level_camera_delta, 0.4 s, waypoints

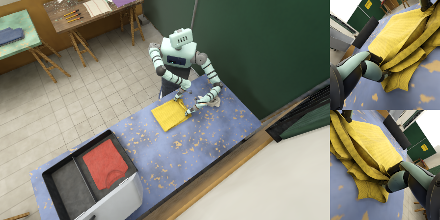R 139 1380 743, -8 99 -6, -77 -10 -63, 1, tips 14 36 102, 17 50 105, 3 50 104. L 239 1380 586, -9 99 -5, 88 10 46, 1, tips 14 -36 102, 20 -49 104, 3 -50 104. Base. Camera 1397, 1 91 42, 100 -1 0

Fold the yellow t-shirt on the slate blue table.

R501496501499495502515t499489503i500503501m501503501 L502497500499502501514t498510503i498497501m500498501
